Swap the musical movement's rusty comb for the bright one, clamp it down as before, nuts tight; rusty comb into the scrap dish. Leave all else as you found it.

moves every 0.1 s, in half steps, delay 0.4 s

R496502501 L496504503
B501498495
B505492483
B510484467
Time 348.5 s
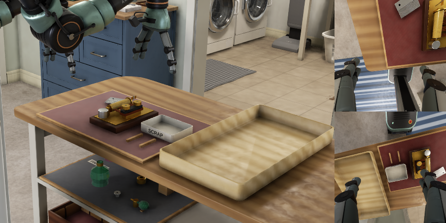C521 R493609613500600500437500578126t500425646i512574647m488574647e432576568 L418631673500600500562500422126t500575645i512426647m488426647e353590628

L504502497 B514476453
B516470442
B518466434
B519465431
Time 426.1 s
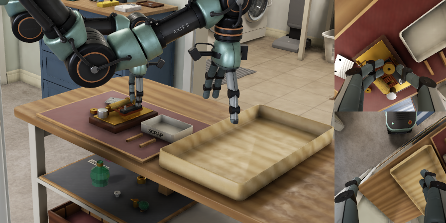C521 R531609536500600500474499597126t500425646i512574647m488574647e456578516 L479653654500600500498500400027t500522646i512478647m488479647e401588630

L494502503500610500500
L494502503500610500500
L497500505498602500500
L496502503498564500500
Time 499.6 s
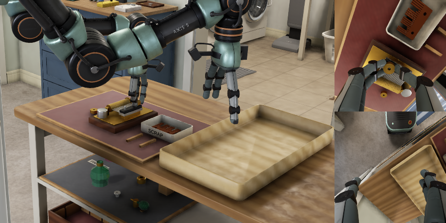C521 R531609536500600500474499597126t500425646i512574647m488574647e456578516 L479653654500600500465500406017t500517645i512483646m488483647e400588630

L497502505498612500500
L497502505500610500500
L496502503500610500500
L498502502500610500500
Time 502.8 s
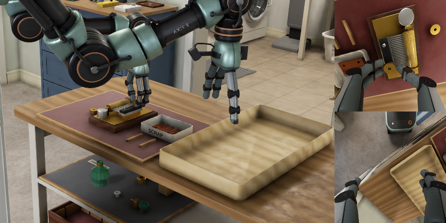C521 R531609536500600500474499597126t500425646i512574647m488574647e456578516 L479653655500600500431499572028t500523646i512478647m488478647e400588630

L496502499500390498500i500501500
L496502501500390500500
L498502500500388500500
L498500500500390500500
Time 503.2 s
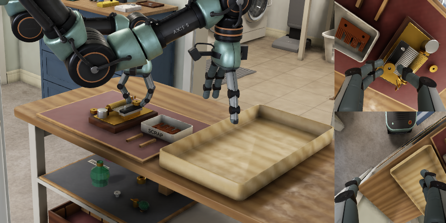C521 R531609536500600500474499597126t500425646i512574647m488574647e456578516 L479653654499600500400499508028t500523646i512477647m488478647e401588630

L496500501500388500500
L498502500502388500500
L498502500502388500500
L498502502500388498500
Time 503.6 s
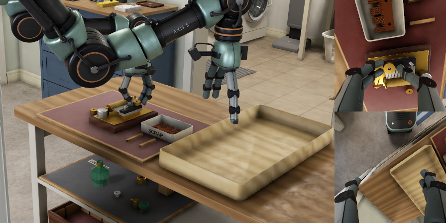C521 R531609536500600500474499597126t500425646i512574647m488574647e456578516 L479653654499600500434500425028t500523646i512478647m488478647e401588630

L497502505500388498500
L497502505500388500500
L498502502500388500500
L498502502500390500500
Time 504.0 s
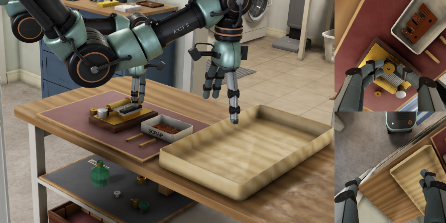C521 R531609536500600500474499597126t500425646i512574647m488574647e456578516 L479653654499600500500500400028t500523646i512478647m488478647e401588629

L496500503500390500500
L497500505500392500500
L495502505502396500500
L496502503502434500500
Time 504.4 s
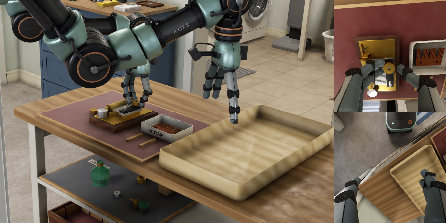C521 R531609536500600500474499597126t500425646i512574647m488574647e456578516 L480653654500600500575500434028t500523646i512478647m488478647e401588630

hold
L496502503
hold
Lt500495500i500505500m500506500
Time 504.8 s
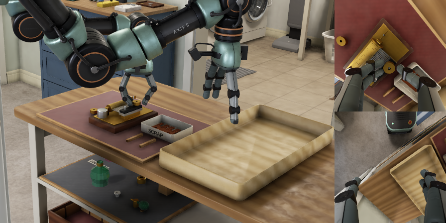C521 R531609536500600500474499597126t500425646i512574647m488574647e456578516 L480653654499600501600501504028t500523646i512478647m488478647e401588630

Lt500494500
L496502501t500494500i500505500m500507500
L496504501t500494499i500501499m500507499
Lt500496499i500503499m500504499
Lt500493497i500506498m500506497
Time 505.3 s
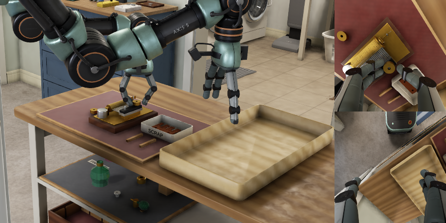C521 R531609536500600500474499597126t500425646i512574647m488574647e456578516 L480653654499600501600501508027t500522646i512479647m488478647e401588630

L496502501498508500500t500489495i500509497m500509496
L496502501498548500500t500489495i500509497
L496502501500588498500t500489496i500510497
L496502499500606498500
L496500501500610500500m500509497
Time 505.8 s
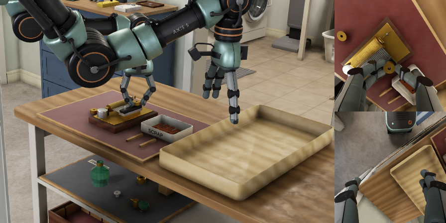C521 R531609536500600500474499597126t500425646i512574647m488574647e456578516 L480653654499600501600500508018t500518646i512482647m488483647e402588630

L496502501500612500500
L496502501500608500500
L494502501500612500500
L494502501498610500500
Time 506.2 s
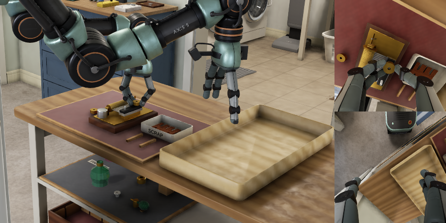C521 R531609536500600500474499597126t500425646i512574647m488574647e456578516 L480653654500600500584500445017t500517645i512482646m488484647e401588630

L496502501498610500500
L496502501500612500500
L494502501500612500500
L496502503498610500500
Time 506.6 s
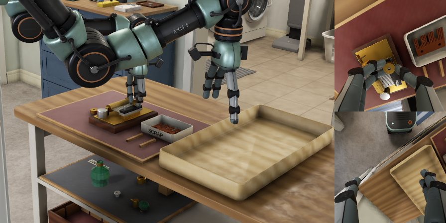C521 R531609536500600500474499597126t500425646i512574647m488574647e456578516 L479653654500600501526501404017t500517645i512483646m488484647e401588629

L496502503498608500500
L496502503500610500500
L496502503500612500500
L496502503498610500500
